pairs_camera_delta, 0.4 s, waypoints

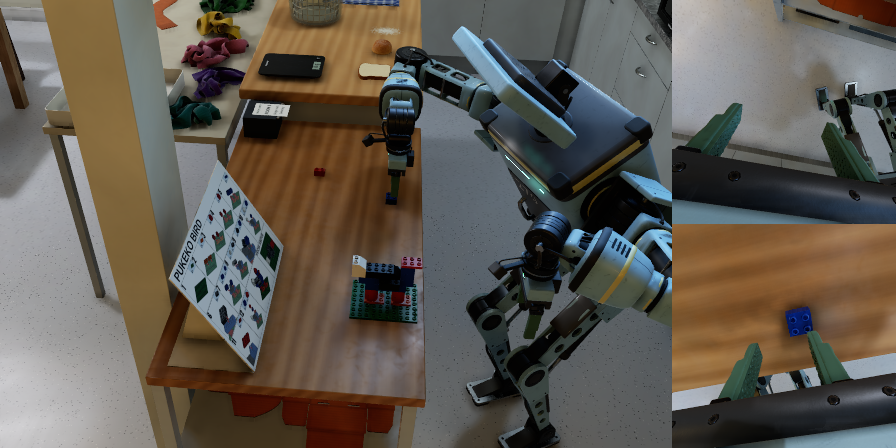R 164 -106 1894, -2 78 63, 8 -62 78, 52. L 385 184 1368, -2 78 62, 8 -62 78, 89. Base. Camera 1164, 1 -78 -62

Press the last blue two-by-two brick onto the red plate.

R: position x=-6 y=-2 z=+19 | L: position x=-1 y=+0 z=+0 | base forward=+0 left=+0 turn_left=+0.0
